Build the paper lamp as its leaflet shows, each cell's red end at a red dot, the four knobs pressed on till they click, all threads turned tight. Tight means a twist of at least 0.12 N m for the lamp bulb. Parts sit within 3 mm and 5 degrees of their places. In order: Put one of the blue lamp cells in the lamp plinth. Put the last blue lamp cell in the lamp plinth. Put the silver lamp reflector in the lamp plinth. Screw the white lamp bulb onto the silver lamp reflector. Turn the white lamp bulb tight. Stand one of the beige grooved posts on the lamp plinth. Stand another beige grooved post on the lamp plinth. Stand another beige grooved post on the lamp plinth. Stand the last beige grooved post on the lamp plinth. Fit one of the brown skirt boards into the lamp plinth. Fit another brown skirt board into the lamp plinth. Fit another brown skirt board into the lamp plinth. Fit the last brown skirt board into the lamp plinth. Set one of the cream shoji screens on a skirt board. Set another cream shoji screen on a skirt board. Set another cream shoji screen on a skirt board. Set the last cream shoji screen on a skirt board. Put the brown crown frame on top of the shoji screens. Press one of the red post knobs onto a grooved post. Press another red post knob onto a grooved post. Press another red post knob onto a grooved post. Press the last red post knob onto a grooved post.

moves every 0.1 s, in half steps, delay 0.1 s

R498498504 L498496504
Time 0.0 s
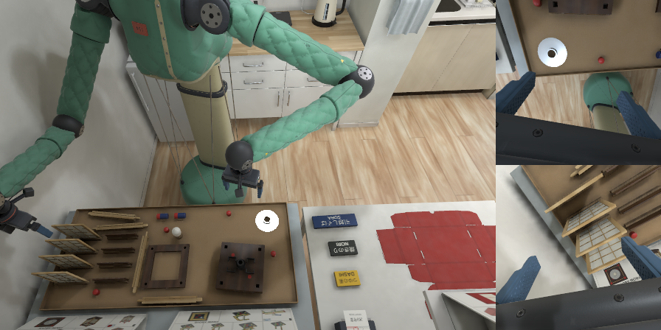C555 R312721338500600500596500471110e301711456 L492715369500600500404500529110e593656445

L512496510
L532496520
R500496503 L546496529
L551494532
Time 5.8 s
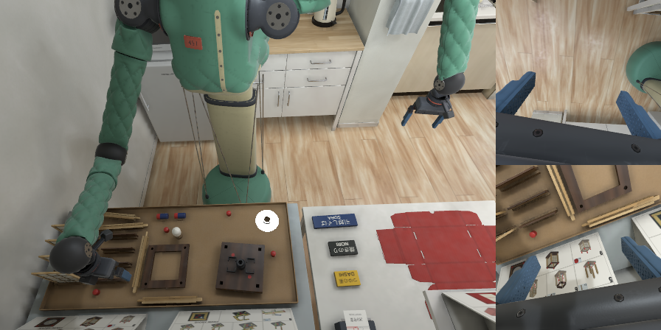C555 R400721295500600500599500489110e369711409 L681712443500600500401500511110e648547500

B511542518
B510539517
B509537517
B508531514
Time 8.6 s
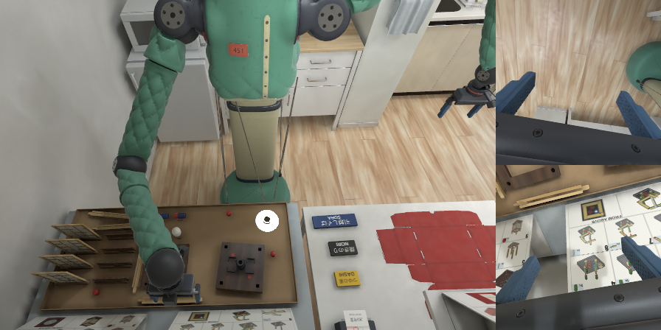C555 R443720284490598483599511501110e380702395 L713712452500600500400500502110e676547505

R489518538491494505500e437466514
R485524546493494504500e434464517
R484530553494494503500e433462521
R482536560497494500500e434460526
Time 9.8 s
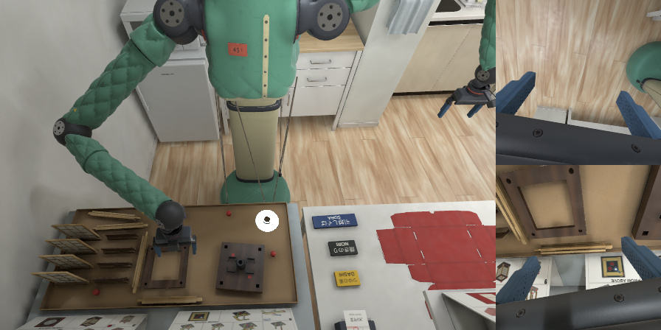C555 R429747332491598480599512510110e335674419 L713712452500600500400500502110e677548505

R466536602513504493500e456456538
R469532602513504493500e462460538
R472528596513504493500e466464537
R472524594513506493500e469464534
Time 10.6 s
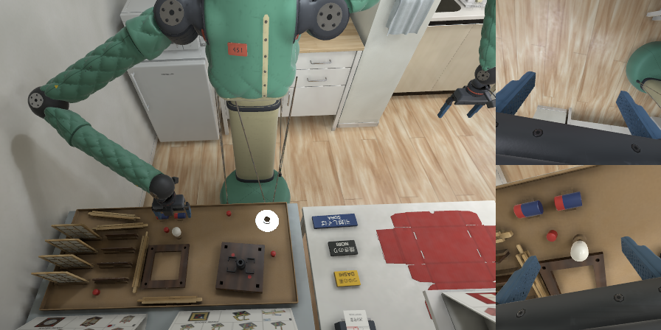C555 R419758370498600496600502504110e320658436 L713712452500600500400500502110e677548505

R488506543506504497500e488484514
R492504532504504499500
R494500520504502499500
R495498510
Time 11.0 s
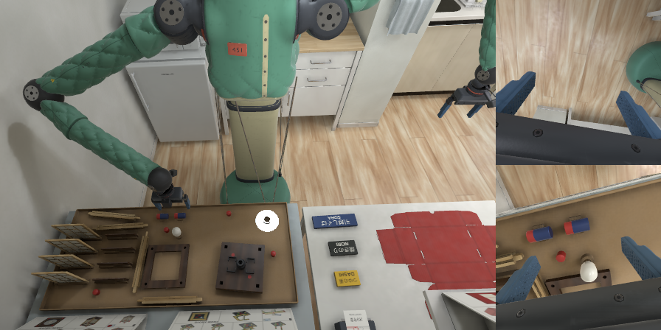C555 R417759377500600500600500501110e318655439 L713712452500600500400500502110e677548505

hold
L497496503
hold
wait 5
R498518504500500500460
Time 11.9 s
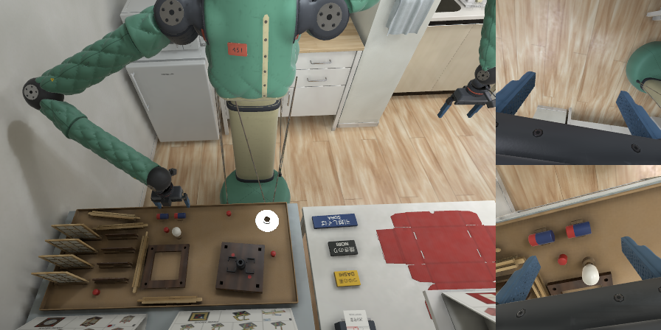C555 R417759378500600500600500502110e318655439 L713712452500600500400500502110e677548505

R498540504500500500460
R498556504499500499460
R498564504497500500462
R497556503
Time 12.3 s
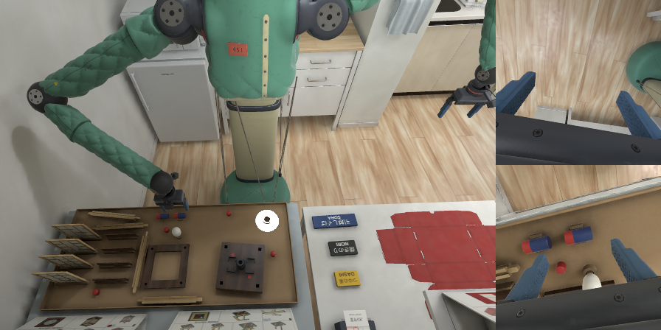C555 R417771378500600500600500502070e321660438 L713712452500600500400500502110e677548505

R499540501
R499518501e506506489
hold
hold
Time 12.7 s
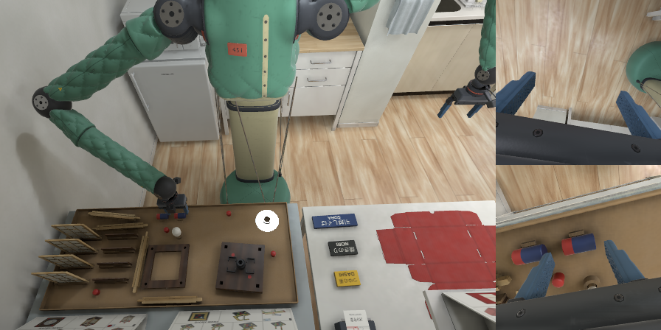C555 R417776378500600499600500502068e322662436 L713712452500600500400500502110e677548505

hold
hold
R497514503
R497528503501500499500
R499530501501502499500
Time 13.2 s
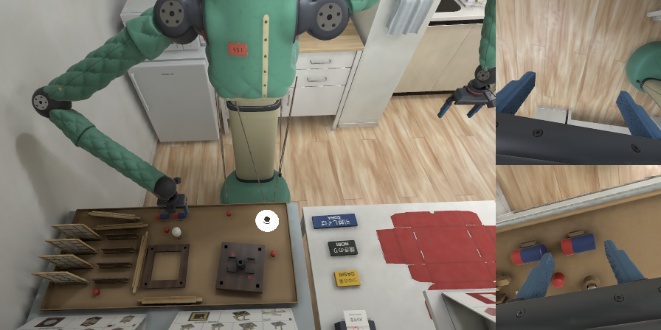C555 R417778378500600500600500502068e323664436 L713712452500600500400500502110e677548505

R499524501
R499514501
hold
hold
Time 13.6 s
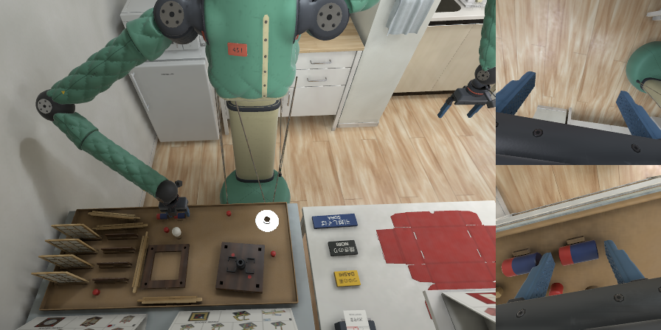C555 R417783378500600500600500501068e323666436 L713712452500600500400500502110e677548505

R497498503500500500460
R497498503500500500460
R499498501500500500460
R499498501500500500490
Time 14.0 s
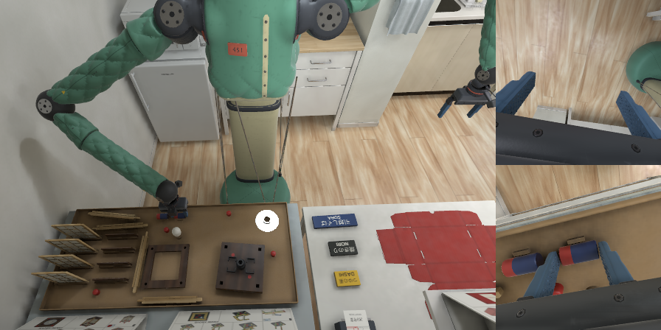C555 R417783378500600500600500501049e323666436 L713712452500600500400500502110e677548505

R499498501500500500490
R499498501500500500490
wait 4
R499478501
R500458500500502500500
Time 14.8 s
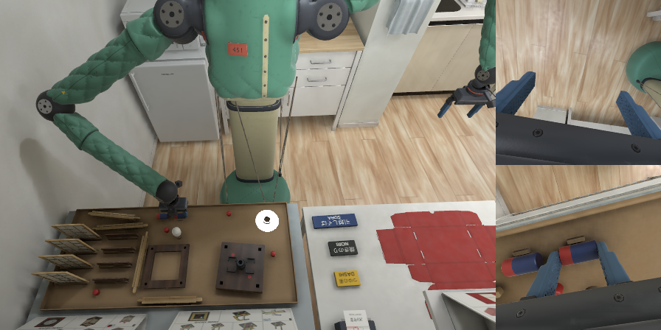C555 R417781378500600500600500501049e323665436 L713712452500600500400500502110e677548505

R512452489500512500500
R531456474500524500500
R556460451500542500500
R574462432500558500500e545540437
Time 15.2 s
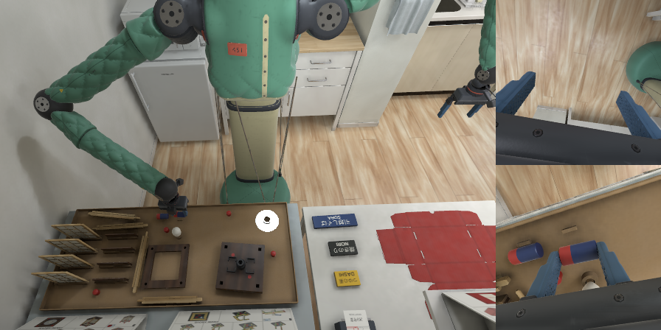C555 R422773374500600500599500488049e325666432 L713712452500600500400500502110e677548505

R588466422500566500500e558550427
R590470420499570499500e565552429
R591472419499572499500
R588472419499570501500
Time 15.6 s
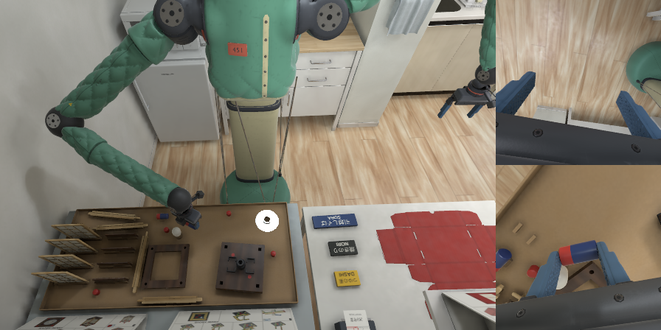C555 R440767356500600501581500441049e338677417 L714712452500600500400500502110e677548505

R590472420499570501500
R588474422499570499500
R590474420499572499500e595546435
R590476420497572500500e599542433
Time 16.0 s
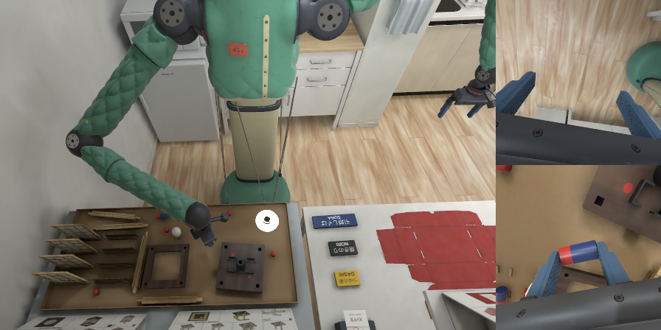C555 R463761336500600501532501405049e357689403 L713712452500600500400500502110e677548505

R579486430497562500500e593538444
R566496442499552499500e584534458
R544510462499536499500
R519526482499518501500
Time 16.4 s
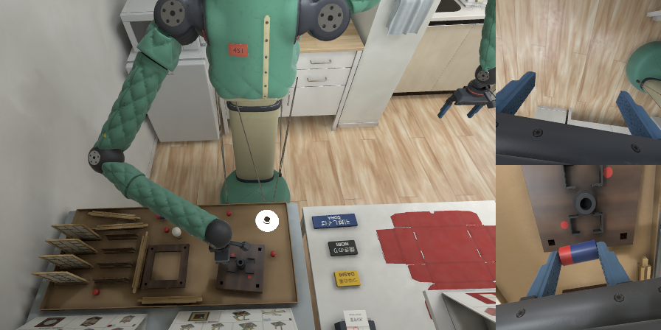C555 R477760322500600500494500400049e373696394 L714712452500600500400500502110e677547505

R504536496
R500534500499502499500
R497522503499500499500
R499506501
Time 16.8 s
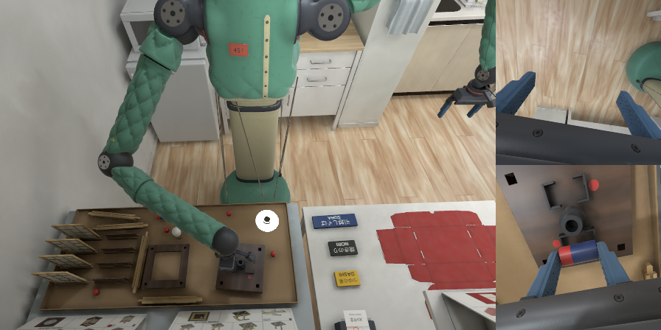C555 R478767322500600500490500400049e376699395 L713712452500600500400500502110e677547505

hold
hold
R497498503
R497500503
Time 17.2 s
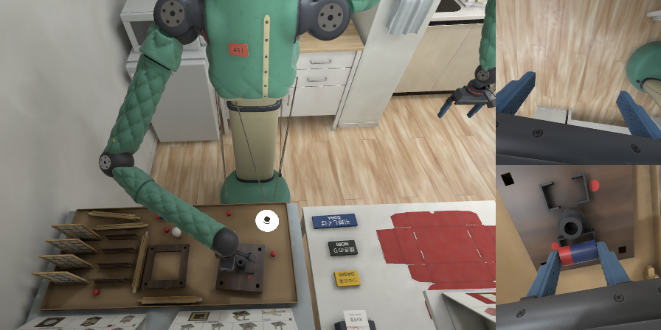C555 R478768321500600500491500400049e376699395 L714712452500600500400500502110e677547505

R497504503
R497506503501500499500
R499506501
R499506501
